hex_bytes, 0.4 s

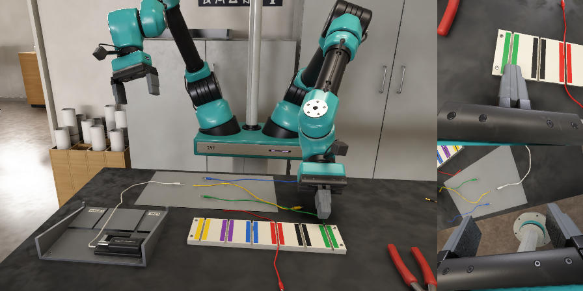R -215 162 852, 18 91 -38, -92 29 27, 94. L 221 356 595, -8 61 -79, -99 0 10, 0. Camera 395, 0 34 94, 100 0 0

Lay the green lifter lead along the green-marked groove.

80080080080080080000085E7F88AC800800800FFF
